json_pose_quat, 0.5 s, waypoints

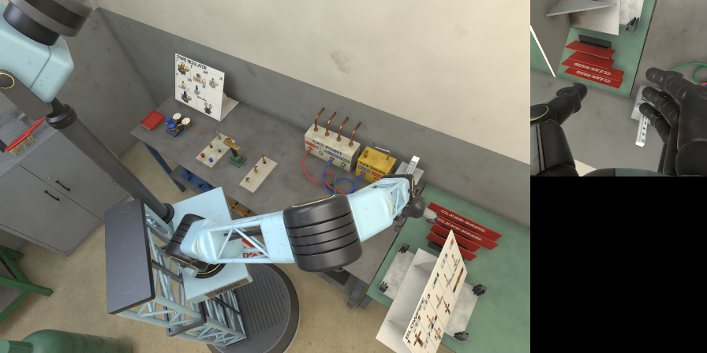R 791 -91 286, 41 -5 -91, -57 77 -29, 82, tips 0 -59 176, 30 46 178, 0 46 178, -30 46 178. Base. Camera 278 -404 1344, 6 55 -84, 94 -32 -15
{"arm": {"position": [0.791, -0.091, 0.286], "rotation": [0.188, -0.328, 0.921, -0.092], "gripper": 0.082, "thumb": [0.000, -0.059, 0.176], "index": [0.030, 0.046, 0.178], "middle": [0.000, 0.046, 0.178], "ring": [-0.030, 0.046, 0.178]}, "base": [0.000, 0.000, 0.000]}

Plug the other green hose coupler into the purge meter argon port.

{"arm": {"position": [0.748, -0.198, 0.319], "rotation": [0.094, -0.311, 0.938, -0.121], "gripper": 0.053, "thumb": [0.000, -0.040, 0.176], "index": [0.030, 0.036, 0.178], "middle": [0.000, 0.036, 0.178], "ring": [-0.030, 0.036, 0.178]}}
